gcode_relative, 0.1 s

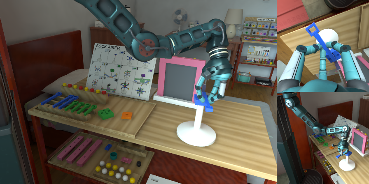R 553 -117 997, -5 7 -100, 12 99 6, 9, tips 0 -10 150, 16 9 153, -9 5 149. Base. Camera 0 -605 1340, 43 80 -42, 89 -46 3

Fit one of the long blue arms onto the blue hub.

G91 G1 X0.0 Y-0.2 Z-2.6 A0.0 B0.0 C0.0 S0.0
